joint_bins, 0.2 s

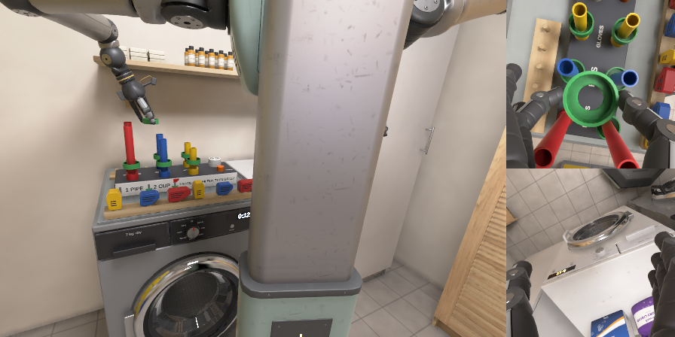R joints -24 110 19 142 -72 6 61, 325 -350 302, 0 0 -100, 0 100 0, 126, tips 0 -75 145, 23 74 147, 0 74 147, -23 74 147. L joints 83 85 -86 98 -69 19 133, 484 446 287, 20 -40 -89, -89 -45 0, 52, tips 0 36 145, 23 -78 145, 0 -34 146, -23 -78 145. Torso joints 925. Base. Camera -498 151 409, 95 -12 -30, -10 -99 6

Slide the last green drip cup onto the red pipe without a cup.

128 128 128 128 128 128 128 255 128 128 128 128 128 128 128 128 128 128 128 128 126 135 132 116 132 135 133 75 128 128 128 128 128 128 128 128 128 128 128 128 128 128 128 128
